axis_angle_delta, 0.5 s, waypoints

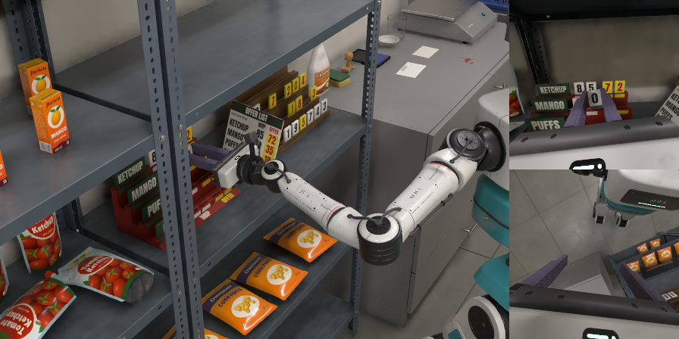R 334 -166 346, 0 0 -100, 0 100 0, 128. L 419 763 156, 84 54 -8, 55 -83 11, 31. Base. Camera -1036 1142 1040, 79 -30 -53, -37 -93 -3

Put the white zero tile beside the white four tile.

right position: 0.0 0.0 0.0
left position: 0.9 2.0 -1.3; rotation: -0.76 -0.10 0.64 0.3; gripper: 2.0
base: 0.0 0.0 0.0
